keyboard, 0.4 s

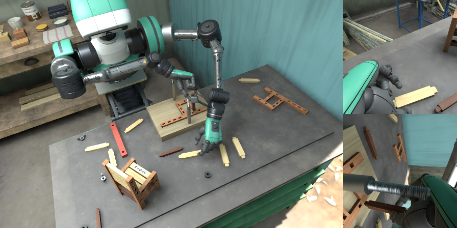R 24 696 725, 29 70 -65, 92 -1 39, 1, tips 17 37 125, 16 60 125, 7 45 62, -10 43 56, -22 42 51. L 35 790 527, -49 87 -8, -17 0 98, 22, tips 15 -21 124, 15 -73 125, 6 -44 75, -10 -40 66, -21 -39 60. Base. Camera 843, -7 74 67, 100 9 0

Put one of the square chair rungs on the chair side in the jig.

R> a4 f3 s4 i2 q2 l1 x1
